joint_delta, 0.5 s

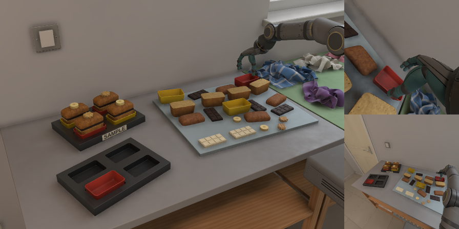R joints 3 53 2 56 7 35 -14, 696 9 83, 0 0 -100, 99 13 0, 66, tips 13 0 105, 18 78 105, 3 78 105. Torso joints 535. Base. Camera -398 940 693, 76 -40 -51, -47 -88 1

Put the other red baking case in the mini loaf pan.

R508519503481501499492501t500500500i500500500m500500500 B500500500
